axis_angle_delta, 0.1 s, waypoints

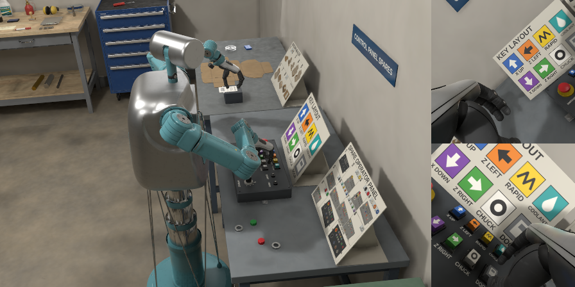R 407 55 95, 0 0 -100, 100 0 0, 12, tips 15 28 125, 15 66 126, 7 44 65. L 309 424 318, 0 0 -100, -100 -1 0, 38, tips 15 -20 124, 24 -73 126, 6 -74 125. Base. Camera 124 -1700 1304, 3 85 -53, 100 -7 -6

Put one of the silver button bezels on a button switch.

right position: 0.0 0.0 2.1; rotation: 0.03 -0.20 0.98 0.9; gripper: 1.4; thumb: 0.0 -0.2 0.0; index: 0.0 0.1 0.0; middle: -0.1 0.0 0.7
left position: 0.0 0.0 0.0; rotation: 0.28 -0.80 0.53 0.4; gripper: 3.9; thumb: 0.0 0.0 0.0; index: 0.0 0.0 0.0; middle: 0.0 -0.1 0.0
base: 0.0 0.0 0.0
